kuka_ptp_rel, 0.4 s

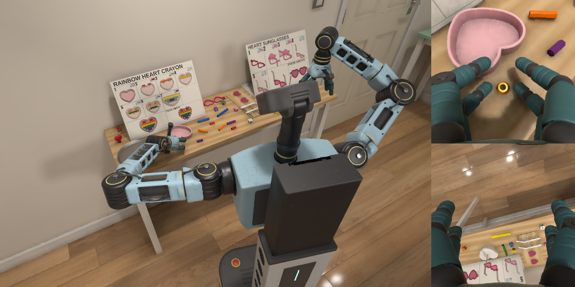R joints 135 56 -97 99 121 -115 -41, 395 -262 296, 0 0 -100, 0 100 0, 112, tips 19 -66 131, 19 66 131, -19 66 131, -19 -66 131. L joints 82 89 -97 115 -92 26 -96, 526 315 28, 66 -38 -64, -50 -87 0, 28, tips 19 22 131, 19 -22 131, -19 -22 131, -19 22 131. Torso joints 545. Base. Camera -477 295 923, 72 -12 -68, -19 -98 -4

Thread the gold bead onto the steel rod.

L: PTP_REL {A1 -0.01, A2 -0.03, A3 0.00, A4 -0.05, A5 0.05, A6 0.00, A7 -0.04}
L: GRIP(17.4)
L: SET_thumb({thumb_x 0.0, thumb_y -6.2, thumb_z 0.0})
L: SET_index({index_x 0.0, index_y 4.6, index_z -0.4})
L: SET_middle({middle_x 0.0, middle_y 4.6, middle_z -0.4})
L: SET_ring({ring_x 0.0, ring_y -5.9, ring_z -0.1})
